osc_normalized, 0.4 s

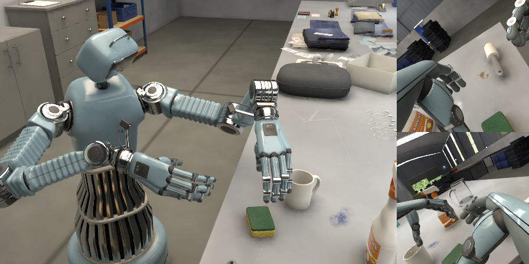R 655 87 183, -16 91 -39, 98 19 4, 108, tips 16 23 126, 25 155 127, 7 155 127, -11 156 122, -28 156 103. L 748 248 158, -1 0 -100, -91 42 1, 108, tips 16 -23 126, 25 -155 127, 6 -155 127, -11 -156 122, -28 -156 103. Camera 1383 -275 735, -78 41 -47, 47 88 -2

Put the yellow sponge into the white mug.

[-0.005, -0.004, -0.208, 0.000, 0.000, 0.000, -1.00, 0.000, 0.000, 0.000, 0.000, 0.000, 0.000, 0.000, 0.000, 0.000, 0.000, 0.000, 0.000, 0.000, 0.000, 0.000, -0.007, 0.002, -0.211, 0.000, 0.000, 0.000, -1.00, 0.000, 0.000, 0.000, 0.000, 0.000, 0.000, 0.000, 0.000, 0.000, 0.000, 0.000, 0.000, 0.000, 0.000, 0.000]
